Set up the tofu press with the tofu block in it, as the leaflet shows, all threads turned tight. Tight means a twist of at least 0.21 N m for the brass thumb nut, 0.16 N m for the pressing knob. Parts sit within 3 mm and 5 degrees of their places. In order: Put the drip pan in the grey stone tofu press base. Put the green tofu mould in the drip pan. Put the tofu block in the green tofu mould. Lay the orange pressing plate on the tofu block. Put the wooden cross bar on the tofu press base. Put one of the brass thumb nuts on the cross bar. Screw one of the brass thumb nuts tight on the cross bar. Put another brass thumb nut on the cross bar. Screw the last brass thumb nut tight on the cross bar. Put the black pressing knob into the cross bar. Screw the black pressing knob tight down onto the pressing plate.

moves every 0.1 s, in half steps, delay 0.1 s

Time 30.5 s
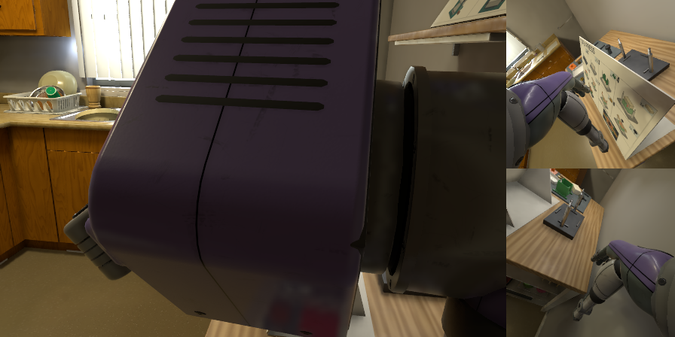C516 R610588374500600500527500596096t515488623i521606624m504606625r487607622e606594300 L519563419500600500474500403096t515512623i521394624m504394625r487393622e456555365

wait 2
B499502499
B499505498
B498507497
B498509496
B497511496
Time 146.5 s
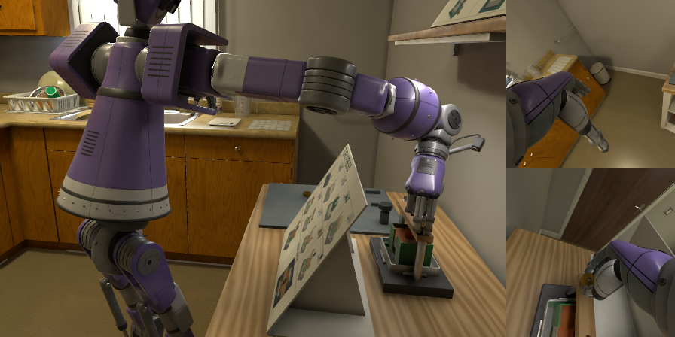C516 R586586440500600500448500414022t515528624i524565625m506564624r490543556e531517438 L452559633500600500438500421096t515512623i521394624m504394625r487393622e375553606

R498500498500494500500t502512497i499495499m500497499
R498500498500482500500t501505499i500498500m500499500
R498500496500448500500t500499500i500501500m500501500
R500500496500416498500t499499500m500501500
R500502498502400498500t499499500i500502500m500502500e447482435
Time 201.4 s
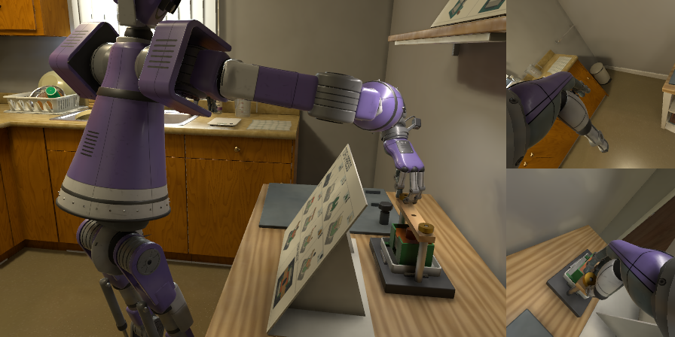C516 R593586483501600500517500401020t507531624i527565626m505565625r490543555e538524454 L452559633500600500438500421096t515512623i521394624m504394625r487393622e375553606

Rt503505499i498497499m500497499
R496504498t500499500i500501500m500501500
Ri500502500
Rt500498500i500503500m500502500
Rt500498500i499503500m500503501
Rt501495500i499505500m500506501r500500501
Rt504493500i499507499m501510501r500498505
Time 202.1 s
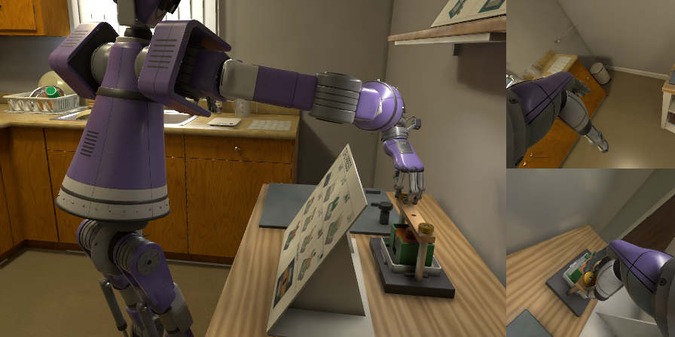C516 R593586483500600500516500401026t507527624i528569626m505567624r490543555e538524454 L452559633500600500438500421096t515512623i521394624m504394625r487393622e375553606

R498502498t506495500i498505499m501511501r500499505
Rt506497500i497503499m501510501r500499505
Ri496500500m501508502r500499505
R498502498500496500500t502500501i495498500m501507502r500499505
R498502496500488500500i495497500
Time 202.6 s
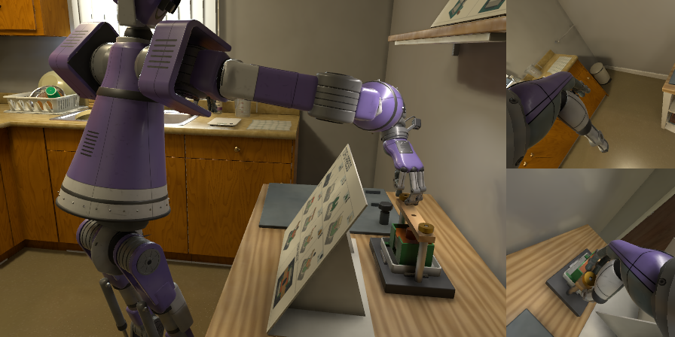C516 R593586484500600500516500401040t514521624i525576625m506576624r490541563e538524454 L452559633500600500438500421096t515512623i521394624m504394625r487393622e375553606

R498504496500458500500i496496500m501505502
R496504496500420502500i497495499m501504502
R498504498500400500500
R500504498500394500500i501498500
R502504500500394500500i502500501m500503502
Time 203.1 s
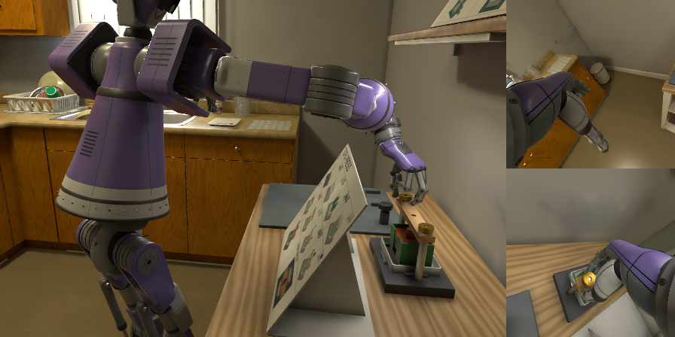C516 R592586483500600500577500436038t514522625i521571625m507578625r490541565e531517439 L452559633500600500438500421096t515512623i521394624m504394625r487393622e375553606

R502504500502392500500i502501501m500501502
R500498498502394500500m499495499
R498496498502396500500i501500500m500493499e461468457
R500498498502408498500m500494499
R504498498502428498500m500497499
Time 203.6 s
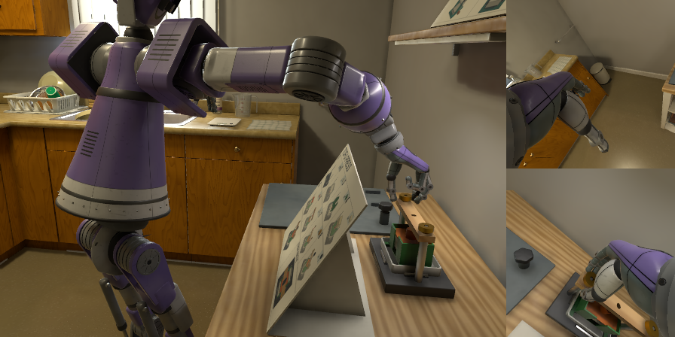C516 R592586483499600500598501519037t514522625i523572626m507574626r490541565e521508426 L452559633500600500438500421096t515512623i521394624m504394625r487393622e375553606

R504500496502436498500
R504498498502442498500
R504498498500446498500
R502500498500444498500
R502500500500442500500
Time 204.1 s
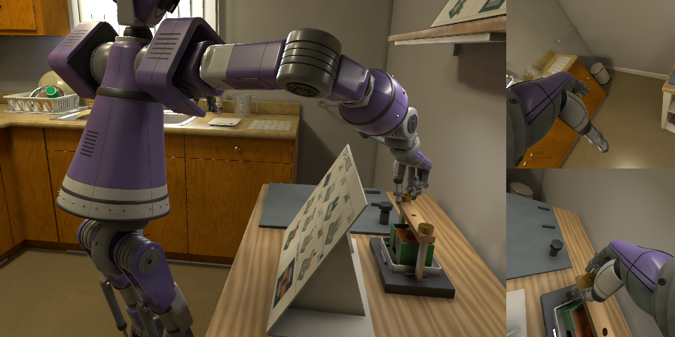C516 R592586483500600499572501570036t515521625i524572626m506572625r490541565e521508426 L452559633500600500438500421096t515512623i521394624m504394625r487393622e375553606

R502500502500438500500
R500502502502426500500
R500500500502412498500
R502500502500400498500
R502502502500396498500
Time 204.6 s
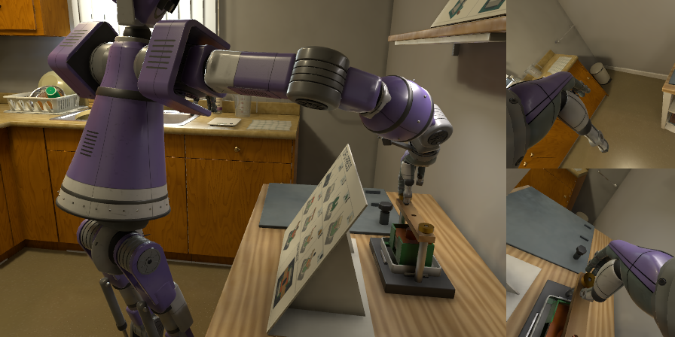C516 R592586483500600500509500600035t515522625i524572626m506572625r490541565e530516437 L452559633500600500438500421096t515512623i521394624m504394625r487393622e375553606

R498502502500422500500
R496502502498466502500
R498502500498492500500
hold
Rt500502500i500498500
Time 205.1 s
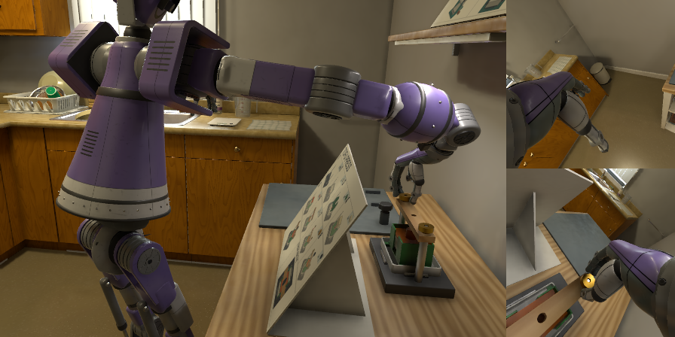C516 R592586483500600501464500593035t515522625i524572626m506572625r490541565e536521447 L452559633500600500438500421096t515512623i521394624m504394625r487393622e375553606

R500502498t500506500i500494500m500494500
Rm500489500
Rt500506499i500494499m500495500
Rt500506500i500495500m500495500
Rt501504499i500498499m500498499
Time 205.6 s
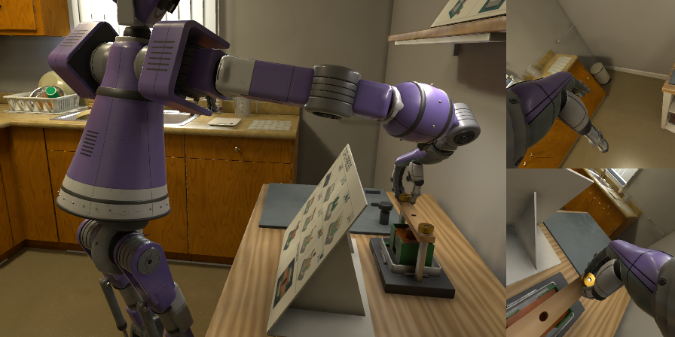C516 R592586483500600500465500593024t514526625i524565626m506565625r490541565e536521447 L452559633500600500438500421096t515512623i521394624m504394625r487393622e375553606

Rt501509498i499496499m500496499r500500499
Rt502515496i499494498m500494497r500500497
Rt502516495i499493498m499493497
R500500500500504500500i499492498r500500497
R500500500500512500500t502515496r500500497
R500500500500540500500m500493498
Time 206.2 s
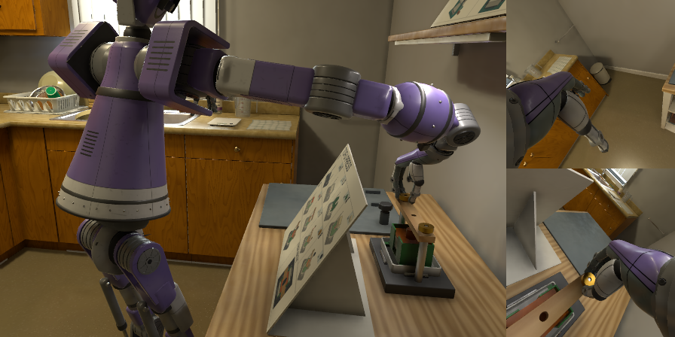C516 R592586483500600500467500594021t514528624i524565625m506563625r490541562e535520446 L452559633500600500438500421096t515512623i521394624m504394625r487393622e375553606

R500500500500576502500r500500497
R500500498502598502500
R500502498500600500500r500501497
R498502498500590500500
R498500500502574500500
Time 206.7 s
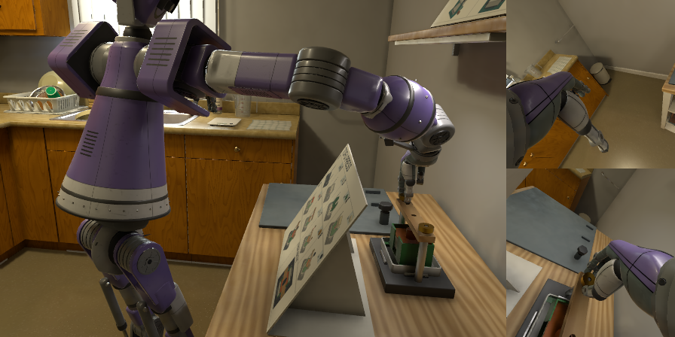C516 R592587483500600499547501588021t514528624i524564625m506563625r490542557e523510428 L452559633500600500438500421096t515512623i521394624m504394625r487393622e375553606

R498500500502562500500r500501499
R498500500500556500500
R498502502500552500500
R498502502500550502500
R496502502500556502500e500510498
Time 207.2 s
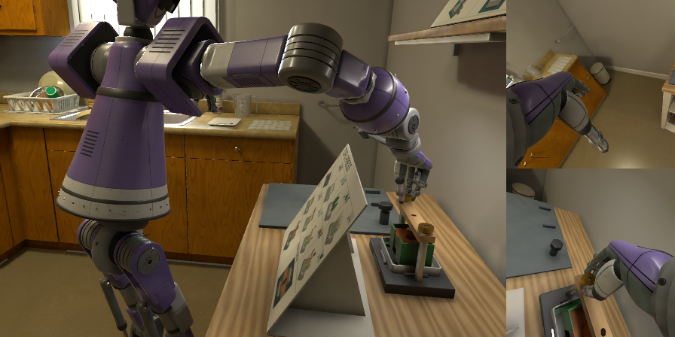C516 R592587483500600500585500552021t513528624i524564625m506563625r490543556e521504427 L452559633500600500438500421096t515512623i521394624m504394625r487393622e375553606

R498504502500564502500
R498504502500572500500
R498504502498586500500t505514496
R498504502498598502500
R498506502498602502500
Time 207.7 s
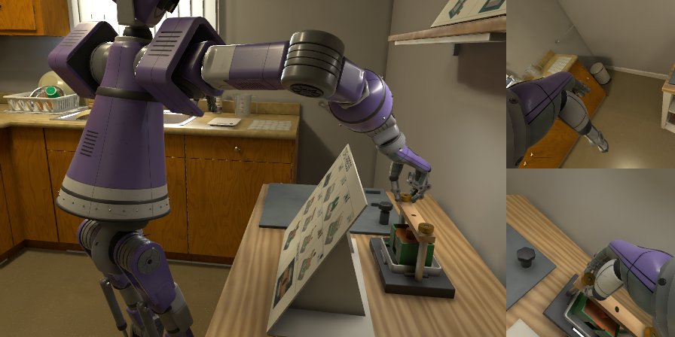C516 R592586483500600501600500490021t513528624i524565625m506564625r490543556e525510430 L452559633500600500438500421096t515512623i521394624m504394625r487393622e375553606

R498506502498606502500
R500506502498606502500
R500506502498604502500
R500506502498606502500e538542582
R500506502498592504500
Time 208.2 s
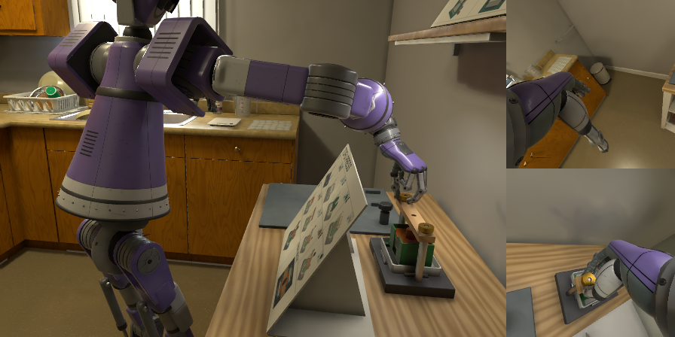C516 R593586483501600501537501407021t513527624i525564625m506563625r490543556e536523448 L452559633500600500438500421096t515512623i521394624m504394625r487393622e375553606

R498506502498552504500
R496506500498516502500t508515497i496492498
hold
hold
R494504496500498502500t507510498i497494498m500495499
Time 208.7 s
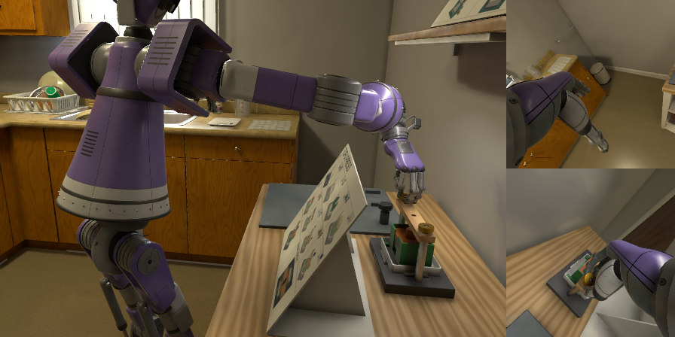C516 R593586483501600500517500401021t511528624i527564626m506565625r490543556e538525454 L452559633500600500438500421096t515512623i521394624m504394625r487393622e375553606

R496502496500486502500t501502500i499499500m500499500
R496502494500450502500t499499500i500501500m500501500
R498502496500416502500t499499500i500502500m500502500
R500502498498400500500t499498499m500503500
R500502498498394500500t499498499i500502499m500503500
